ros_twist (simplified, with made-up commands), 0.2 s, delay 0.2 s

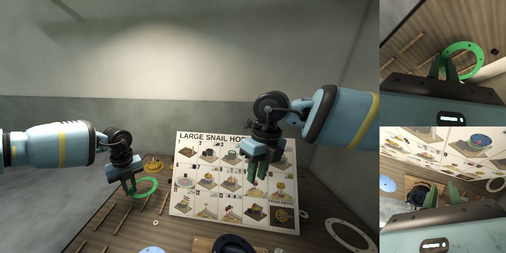R 542 -195 191, 0 1 -100, 35 -94 0, 28. L 609 219 73, -1 -6 -100, 54 -84 5, 16. Base. Camera 220 0 465, 94 0 -34, 0 -100 0

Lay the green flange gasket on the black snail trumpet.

right_twist: {linear: {x: 0.000, y: 0.000, z: 0.000}, angular: {x: 0.00, y: 0.00, z: 0.00}}
right_gripper: {position: 0.028}
left_twist: {linear: {x: -0.203, y: -0.182, z: 0.059}, angular: {x: 0.04, y: -0.04, z: -0.14}}
left_gripper: {position: 0.009}
cmd_vel: {linear: {x: 0.000, y: 0.000}, angular: {z: 0.00}}
